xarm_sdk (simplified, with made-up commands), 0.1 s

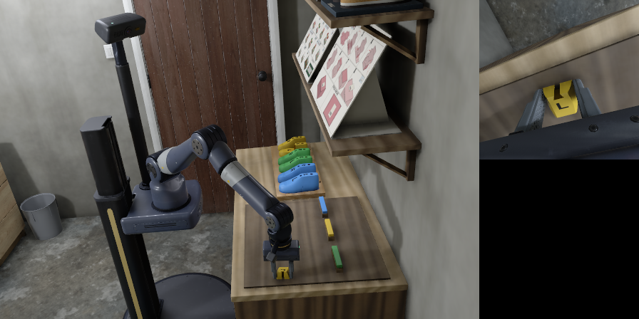R 478 -441 23, 0 1 -100, -100 10 0, 41. Base. Camera 438 -1531 1005, -5 89 -45, 99 0 -10
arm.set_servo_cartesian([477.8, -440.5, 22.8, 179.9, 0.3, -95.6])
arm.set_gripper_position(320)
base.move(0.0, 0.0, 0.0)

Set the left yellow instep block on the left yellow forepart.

arm.set_servo_cartesian([479.4, -434.2, 47.1, 179.9, 0.3, -94.9])
arm.set_gripper_position(244)
base.move(0.0, 0.1, 0.0)
